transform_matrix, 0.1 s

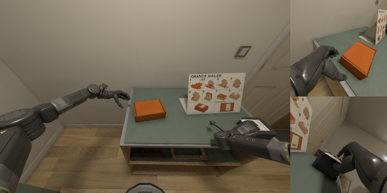R 416 -614 888, 27 -82 -50, 15 -47 87, 13, tips 15 27 124, 16 66 125, 6 44 75, -10 41 66, -21 39 60. L 602 139 915, -26 -64 -72, -93 37 0, 80, tips 15 1 124, 21 -94 125, 4 -94 125, -12 -95 122, -27 -95 107. Base. Head 0 38. Camera 97 -2 1397, 76 0 -65, 0 -100 0
right matrix: 0.952 0.153 0.267 0.416 0.308 -0.475 -0.825 -0.614 0.001 0.867 -0.499 0.888; gripper: 0.013; thumb: 0.015 0.027 0.124; index: 0.016 0.066 0.125; middle: 0.006 0.044 0.075; ring: -0.010 0.041 0.066; little: -0.021 0.039 0.060
left matrix: -0.262 -0.930 -0.259 0.602 -0.671 0.368 -0.644 0.139 0.694 0.005 -0.720 0.915; gripper: 0.080; thumb: 0.015 0.001 0.124; index: 0.021 -0.094 0.125; middle: 0.004 -0.094 0.125; ring: -0.012 -0.095 0.122; little: -0.027 -0.095 0.107
base: 0.000 0.000 0.000
head: -0.002 0.664

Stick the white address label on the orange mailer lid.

right matrix: 0.951 0.153 0.268 0.416 0.309 -0.474 -0.824 -0.614 0.001 0.867 -0.499 0.889; gripper: 0.011; thumb: 0.015 0.030 0.124; index: 0.015 0.064 0.125; middle: 0.006 0.044 0.074
left matrix: -0.262 -0.930 -0.259 0.602 -0.670 0.368 -0.644 0.140 0.695 0.005 -0.719 0.915; gripper: 0.079; little: -0.028 -0.096 0.107
head: -0.003 0.663
